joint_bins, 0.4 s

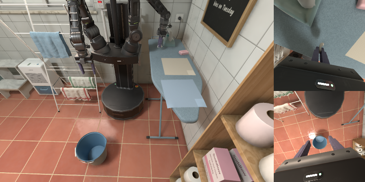R joints -52 23 -39 120 -7 47 12, 425 -111 902, 0 0 -100, -14 99 0, 75. L joints 102 -28 -19 140 1 54 -10, -61 409 934, 3 -8 -100, 94 34 0, 8. Torso joints 528. Camera 1143 380 1467, -71 -11 -70, -16 99 -1

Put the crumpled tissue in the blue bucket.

128 128 128 128 128 128 128 174 111 110 161 119 126 137 142 18 128
